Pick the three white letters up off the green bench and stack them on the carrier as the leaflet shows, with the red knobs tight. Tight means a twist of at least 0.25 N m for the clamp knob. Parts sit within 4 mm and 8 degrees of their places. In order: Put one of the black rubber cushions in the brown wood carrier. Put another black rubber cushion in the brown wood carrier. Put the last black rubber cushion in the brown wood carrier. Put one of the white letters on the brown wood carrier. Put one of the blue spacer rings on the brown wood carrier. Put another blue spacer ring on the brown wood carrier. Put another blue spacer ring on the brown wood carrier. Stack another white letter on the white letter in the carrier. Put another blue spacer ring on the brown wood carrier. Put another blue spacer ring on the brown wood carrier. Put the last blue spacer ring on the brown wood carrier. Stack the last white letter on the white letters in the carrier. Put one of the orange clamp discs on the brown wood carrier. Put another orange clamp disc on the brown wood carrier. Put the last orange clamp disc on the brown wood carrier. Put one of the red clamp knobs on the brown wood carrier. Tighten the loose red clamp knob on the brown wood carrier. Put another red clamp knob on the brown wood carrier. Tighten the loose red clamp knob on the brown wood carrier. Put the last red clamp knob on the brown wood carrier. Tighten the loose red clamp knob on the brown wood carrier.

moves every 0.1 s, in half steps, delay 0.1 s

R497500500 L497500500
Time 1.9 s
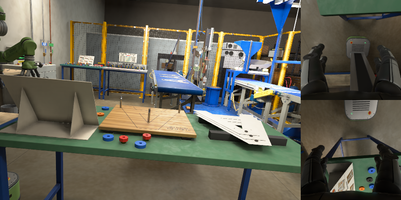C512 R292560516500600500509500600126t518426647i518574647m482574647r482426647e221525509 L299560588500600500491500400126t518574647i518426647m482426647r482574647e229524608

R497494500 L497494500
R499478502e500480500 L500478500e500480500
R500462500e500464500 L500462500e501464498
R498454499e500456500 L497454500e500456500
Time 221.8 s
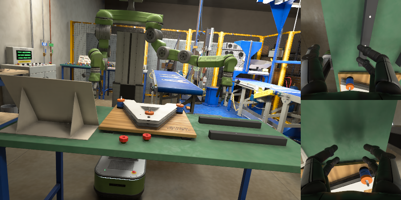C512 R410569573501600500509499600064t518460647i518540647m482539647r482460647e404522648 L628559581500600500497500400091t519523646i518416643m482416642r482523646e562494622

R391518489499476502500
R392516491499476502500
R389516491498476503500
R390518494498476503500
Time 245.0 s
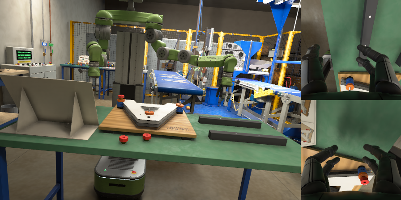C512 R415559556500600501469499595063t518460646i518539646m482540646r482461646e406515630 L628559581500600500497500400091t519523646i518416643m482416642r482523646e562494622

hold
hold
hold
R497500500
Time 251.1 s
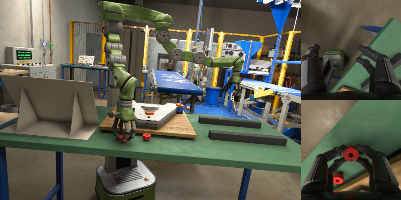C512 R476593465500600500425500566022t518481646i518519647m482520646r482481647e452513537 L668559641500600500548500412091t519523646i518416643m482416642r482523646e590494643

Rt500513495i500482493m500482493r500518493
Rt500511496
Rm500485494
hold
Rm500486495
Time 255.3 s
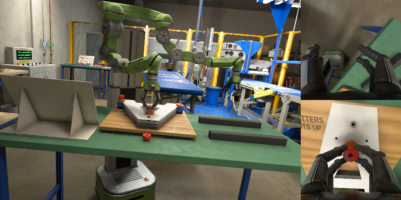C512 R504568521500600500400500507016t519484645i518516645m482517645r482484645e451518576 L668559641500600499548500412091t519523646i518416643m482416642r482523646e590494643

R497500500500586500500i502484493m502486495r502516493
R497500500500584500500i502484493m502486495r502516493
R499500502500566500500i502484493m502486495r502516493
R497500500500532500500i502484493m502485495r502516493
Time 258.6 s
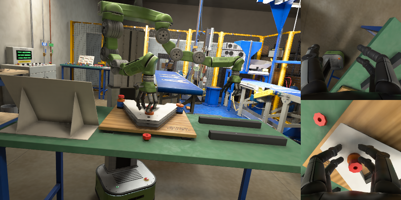C512 R500568511500600500428500570040t518471646i518527647m482531647r482471646e452520571 L667559641500600500548500412091t519523646i518416643m482416642r482523646e590494643

R583498582m500490499
R554498576m500488499
R502500571i500487499m500496500
R450502537i500493499
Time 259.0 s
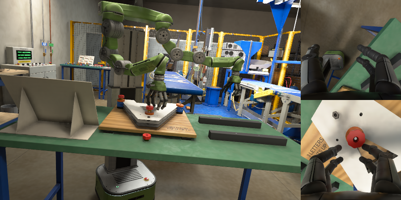C512 R513568528499600499428500570047t518470646i518533647m482529647r482470647e456521575 L668559642500600499548500412091t519523646i518416643m482416642r482523646e590494643

R424500483i500498500m500501500
R417500441
R412502422i500501500
R439502426t501512499
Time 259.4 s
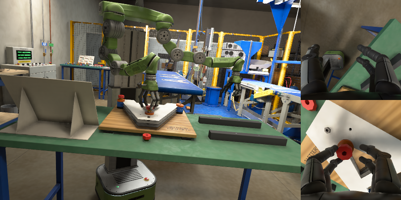C512 R500568523501600500428501569048t518465647i518529647m482530647r482464648e449522579 L668559642500600499548500413091t519523646i518416643m482416642r482523646e590494643

R491504431t500503500r500512499
R543500462r500508499
R570498518t500499500r500502499
R578498562t500499500
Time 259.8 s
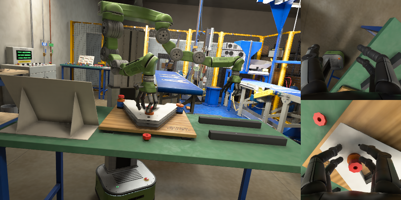C512 R500569511499600500428500570043t518471646i518530647m482533647r482471647e452520571 L667559641500600500548500412091t519523646i518416643m482416642r482523646e590494643

R583498582m500489499r500499500
R551498577m500487499
R501500570i500487499m500496500
R452502538
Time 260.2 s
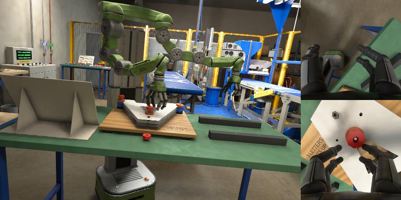C512 R513568528499600499428500570046t518470646i518533647m482529646r482471646e456521576 L668559642500600499548500412091t519523646i518416643m482416642r482523646e590494643

R425500481i500498500m500501500
R418498439
R410502420m500501500
R439502426t501512499
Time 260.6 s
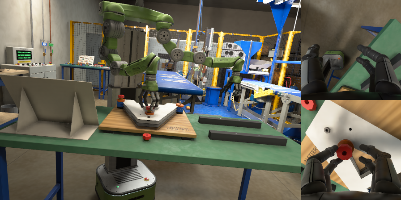C512 R500568523501600500428500569048t518465647i518529647m482529647r482464647e449523579 L668559642500600499548500413091t519523646i518416643m482416642r482523646e590494643

R492504433t501503500r500512499
R543498462r500507499
R569498519t500499500r500502500
R578498562
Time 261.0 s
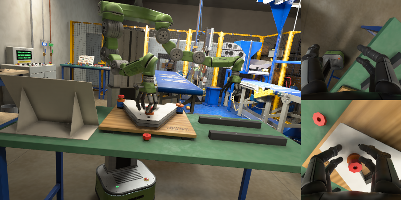C512 R500569511500600500428500570042t519471647i518529647m482533647r482471646e452521571 L667559641500600500548500412091t519523646i518416643m482416642r482523646e590494643

R582498581m500489499
R553498575t500499500m500487499
R502500571i500488499m500496500e475506541 Le501502498
R452502538i500493499
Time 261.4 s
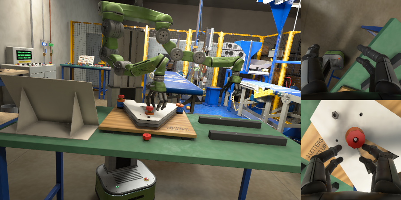C512 R513569527499600499428500570046t519470647i518532647m482529647r482471647e456522575 L668559642500600499548500412091t519523646i518416643m482416642r482523646e590494643

R425500481i500498500m500501500
R418500439m500501500
R412504422t501508499i500501500
R441502427t501512499m500501500
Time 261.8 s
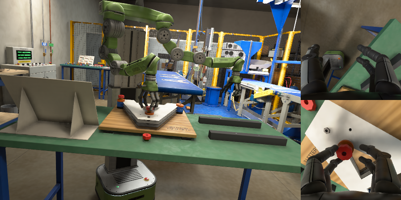C512 R500569523501600500428501569048t518465647i518529647m482529647r482464648e449522579 L668559642500600499548500413091t519523646i518416643m482416642r482523646e590494643

R492504433t500503500r500512499
R543498462r500508499
R569498516r500502500
R577498561t500499500
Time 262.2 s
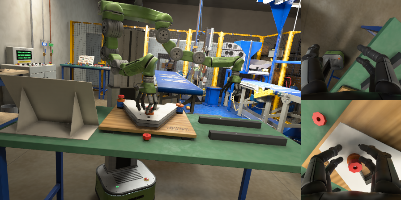C512 R500569511500600500428500570043t518471647i518530647m482533647r482471647e452520571 L667559641500600500548500412091t519523646i518416643m482416642r482523646e590494643

R583498582m500489499r500499500
R554498576m500487499
R502498571i500488499m500496500
R452502538
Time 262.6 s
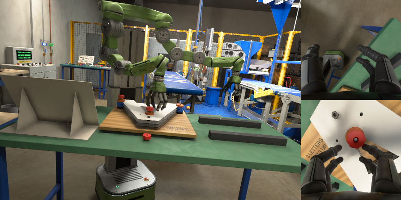C512 R513569527499600499428500570046t518470647i518533647m482529647r482471647e456521576 L668559642500600499548500412091t519523646i518416643m482416642r482523646e590494643

R425500481i500498500m500501500
R418500439
R410502418
R436502423t502512498
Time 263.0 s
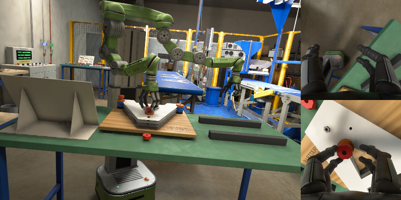C512 R501569524501600501427500568050t518463648i518529647m482529647r482467647e449522579 L668560642500600499549500413091t519523646i518416643m482416642r482523646e590494643

R481502418t501505499r500510499
R540500460t500501500r500507499
R567498518
R558496556t500499500r500501500
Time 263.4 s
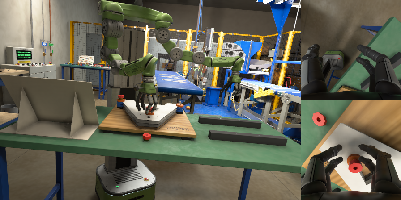C512 R500570511500600501428500570042t519471646i518529647m482531647r482470647e452520571 L667559640500600500548500412091t519523646i518416643m482416642r482523646e590494643

R527496565t500499500
R499494540m500488499
R489498517m500494499
Rm500499500
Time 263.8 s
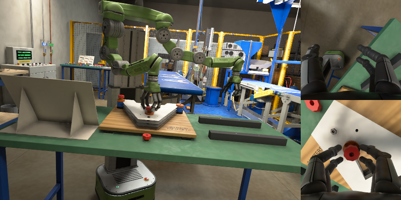C512 R505569522500600499428500570043t519470646i518529647m482529647r482471647e452522576 L668560643500600499548499413091t519523646i518416643m482416642r482523646e590494643

hold
hold
hold
hold
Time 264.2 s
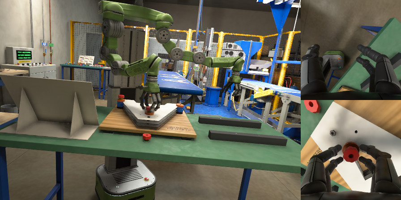C512 R504570520500600500428500570043t519470646i518529647m482529647r482471647e452522576 L668559641500600500548500412091t519523646i518416643m482416642r482523646e590494643

R499496507
hold
hold
hold
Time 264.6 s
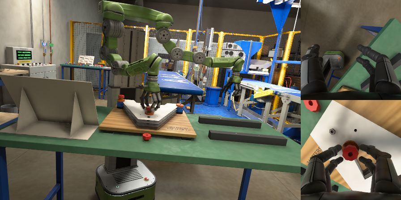C512 R504569521500600500428500570043t519470646i518529647m482529647r482471647e452522576 L668559642500600499548500412091t519523646i518416643m482416642r482523646e590494643

R497500500t500502500i500497500m500498500r500502500
Rt500505500i500495500m500495500r500505500
Ri500495500m500495500r500505500
Rt500505500i500495500m500495500r500505500
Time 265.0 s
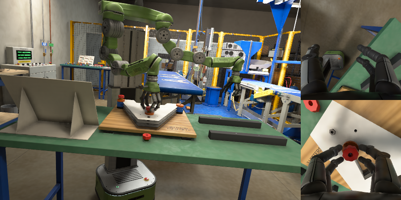C512 R504569521500600500428500570037t519474646i518526647m482527647r482473647e452522576 L668559641500600500548500412091t519523646i518416643m482416642r482523646e590494643

Rt500505500i500495500m500495500r500505500
Rt500505500i500495500m500495500r500505500
Rt500505500i500495500m500495500r500505500
Rt499500500i500494500m500495500r500505500
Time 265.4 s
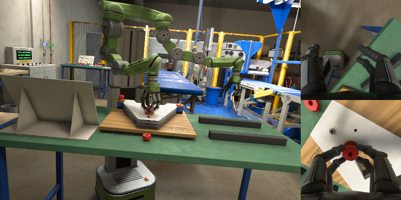C512 R504569521500600500428500570027t519479647i518521647m482521647r482479647e452522576 L668559642500600499548500412091t519523646i518416643m482416642r482523646e590494643

Rt500499500i500500499m500495500r500505500
Rm500495500r500502500
Rt500502499i500496499m500497499r500503499
Rt500507498i500489497m500492496r500509496
Rt500511496i500484495m500487494r500514494
Ri500484495m500486495r500514495
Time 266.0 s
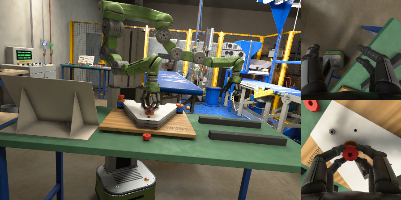C512 R504569521500600500428500570023t519480646i518519646m482516646r482483646e452522576 L668559642500600499548500412091t519523646i518416643m482416642r482523646e590494643

R497498500498504499500t500510497m500487495r500514495
R497498500498526499500i500484495m500486495r500515495
R497498500500552500500t500512496i500482493m500484493r500516493
R497498500500566500500t500513495i500481492m500482492r500517493
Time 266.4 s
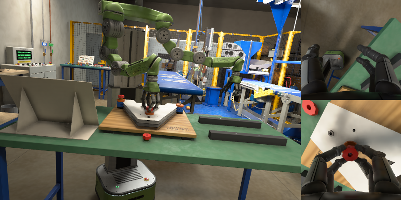C512 R504569521500600499438500578021t519480646i518517646m482516646r482484646e451522576 L668559642500600499548500412091t519523646i518416643m482416642r482523646e590494643

R497498500500568500500t500514495m500481492r500518493
R497498500501554498500r500517493
R497498500501538498500
R497498500500530500500
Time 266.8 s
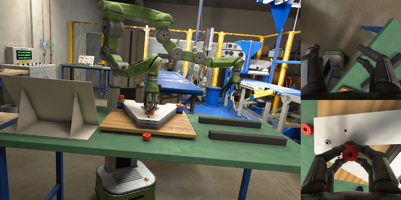C512 R504569521500600500473500596021t519480646i518516646m482516646r482485646e452524576 L668559641500600500548500412091t519523646i518416643m482416642r482523646e590494643

R496498502500492500500
hold
hold
hold
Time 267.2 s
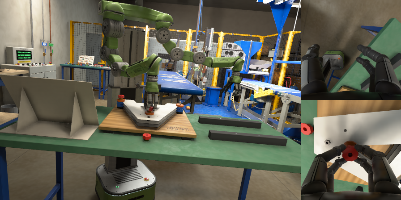C512 R504569521500600500471500596020t519481646i518517646m482515646r482484646e452524576 L668559641500600500548500412091t519523646i518416643m482416642r482523646e590494643

hold
R497500500t499508497i500489496m500490496r500510496
Rt500501500i500499500m500499500r500501500
Rt500499500i500501500m500501500r500499500
R497498500t500498500i500501500m500501500r500499500
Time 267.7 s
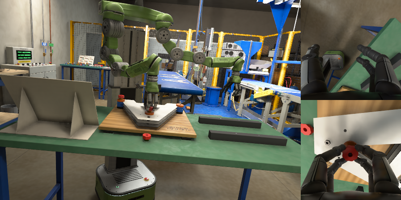C512 R504569521500600500472500596022t519480647i518518646m482516646r482483646e452524576 L668559642500600499548500412091t519523646i518416643m482416642r482523646e590494643

R497486500t500498500i500502500m500502500r500498500
R496472499500500500500t500498500i500503500m500502500r500497500
R496460489498492499500t500492500i500509500m500511500r500490500
R496458473500478500500t499487500i500515499m500518499r500484499
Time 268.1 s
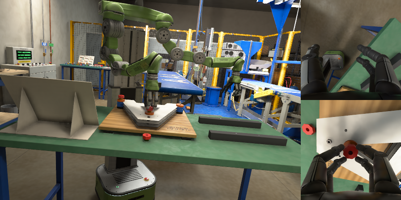C512 R504564520500600500469500595030t519476647i518522647m482520647r482479647e452522575 L668559641500600500548500412091t519523646i518416643m482416642r482523646e590494643

R494474444500458500500t499484500i500518500m500520500r500481500
R492496417500438500500
R493520403500426500500t500495500r500493500
R494536398500418500500t500499500
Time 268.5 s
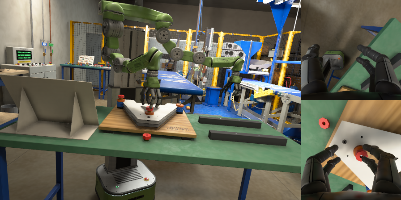C512 R503562507500600500439500579062t519461647i518538647m482538647r482462647e456517568 L668559642500600499548500412091t519523646i518416643m482416642r482523646e590494643

R492546401498416499500
R492552407497418498500
R492554417497424498500
R493552428497434498500
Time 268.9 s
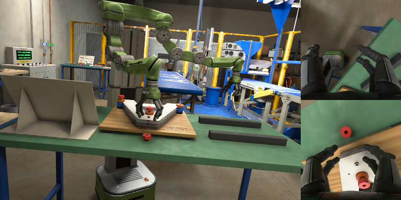C512 R503573486499600501405499530063t519460647i518540647m482540647r482460646e461512552 L668559641500600500548500412091t519523646i518416643m482416642r482523646e590494643

R496542453497458498500
R496530476497482498500
R497516495
R497506500
